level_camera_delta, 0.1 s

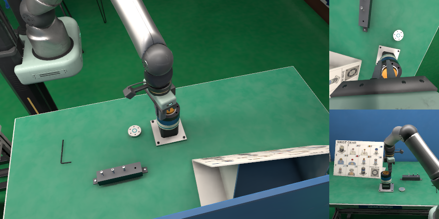R -23 681 508, 0 100 0, -51 0 86, 12. Camera 827, -1 79 61, 100 2 0

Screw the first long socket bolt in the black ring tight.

R502499496500445500510
